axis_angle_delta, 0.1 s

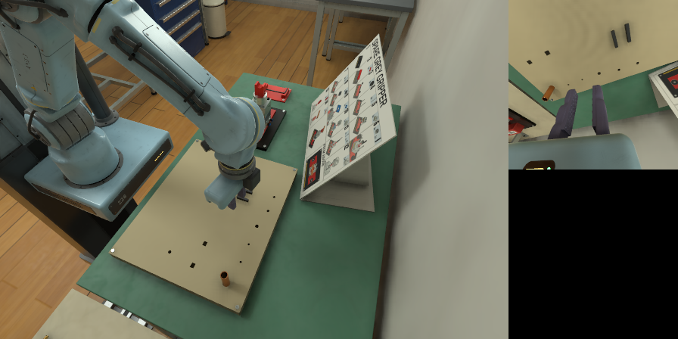R 547 -8 116, 0 0 -100, 19 98 -1, 24. Base. Camera 712 -303 602, -26 58 -77, 92 38 -2

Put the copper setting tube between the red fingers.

position: 1.2 -5.2 -1.1; rotation: 0.03 0.02 -1.00 1.5
base: 0.0 0.0 0.0
